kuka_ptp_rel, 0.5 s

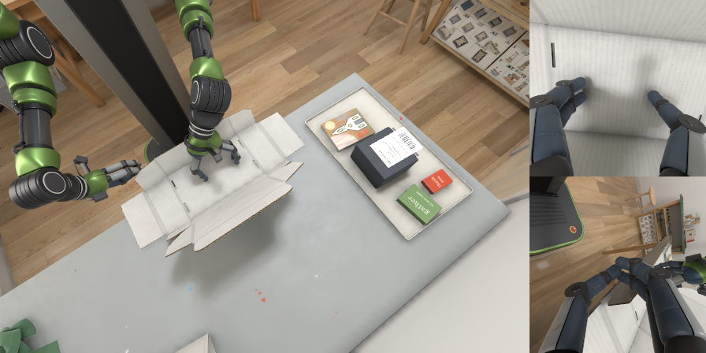R joints 19 -13 97 11 -101 -106, 312 -169 821, -12 83 -54, 20 56 81, 0, tips 0 -3 144, 12 5 146, -12 5 146. L joints -23 -7 95 34 -65 98, 440 28 801, 24 3 -97, -2 -100 -3, 85, tips 0 51 146, 12 -51 147, -12 -51 147. Torso joints 705. Base. Camera 799 -14 1497, -34 17 -92, 58 81 -6

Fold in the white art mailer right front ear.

R: PTP_REL {A1 -12.69, A2 2.77, A3 -0.93, A4 0.81, A5 11.84, A6 10.21}
R: SET_index({index_x 0.0, index_y -1.1, index_z -0.1})
L: PTP_REL {A1 0.23, A2 0.08, A3 -0.21, A4 0.38, A5 -0.08, A6 -0.66}
L: GRIP(86.4)
